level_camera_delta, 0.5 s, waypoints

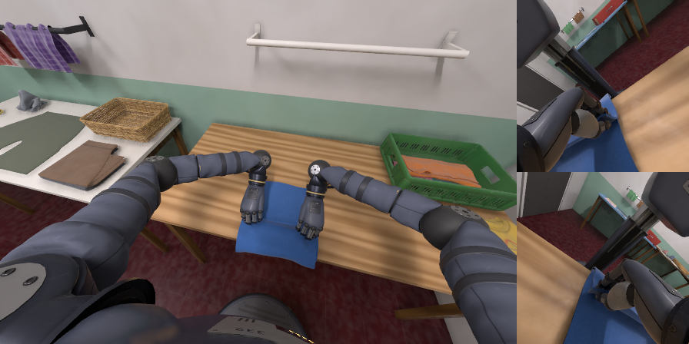R 181 585 237, -4 98 -19, -23 -20 -95, 0, tips 14 39 124, 22 52 126, 4 52 127, -12 46 121, -28 49 109. L -39 586 295, -4 98 -19, 24 19 95, 0, tips 15 -38 125, 23 -53 126, 4 -51 127, -12 -47 121, -28 -49 110. Base. Head 14 48. Camera 618, 0 74 67, 100 0 0

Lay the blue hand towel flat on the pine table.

R500501500501501500536t501483500i499520500m500521499r500523500l500523501 L500500500501499500536t500516500i498480500m500480498r500475501l500478500 B500500499 E499500
